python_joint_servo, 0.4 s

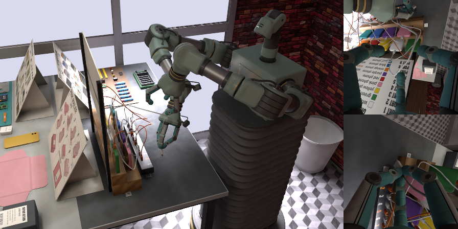R joints 112 22 -117 120 74 -60 152, 520 3 184, 51 32 -80, 83 -43 35, 0, tips 0 -5 146, 9 4 148, -9 4 148. L joints 120 24 -91 81 -92 97 129, 542 34 409, 17 -36 -92, -12 92 -38, 62, tips 0 39 141, 34 -19 141, -34 -19 141. Torso joints 370. Base. Camera 1034 944 1116, -41 -70 -59, -87 49 3
right.servo_j([1.951, 0.377, -2.045, 2.090, 1.289, -1.043, 2.651])
right.gripper.move(0.000)
right.move_thumb(0.000, -0.005, 0.146)
right.move_index(0.009, 0.004, 0.148)
right.move_middle(-0.009, 0.004, 0.148)
left.servo_j([2.089, 0.415, -1.589, 1.413, -1.609, 1.698, 2.259])
left.gripper.move(0.062)
left.move_thumb(0.000, 0.039, 0.141)
left.move_index(0.034, -0.019, 0.141)
left.move_middle(-0.034, -0.019, 0.141)
torso.move(0.370)
base.move(0.000, 0.000, 0.000)

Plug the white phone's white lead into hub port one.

right.servo_j([1.958, 0.280, -2.210, 1.870, 1.567, -1.059, 2.199])
right.move_thumb(0.000, 0.002, 0.142)
right.move_index(-0.004, -0.002, 0.141)
right.move_middle(0.004, -0.003, 0.141)
left.servo_j([2.205, 0.419, -1.627, 1.380, -1.635, 1.788, 2.070])
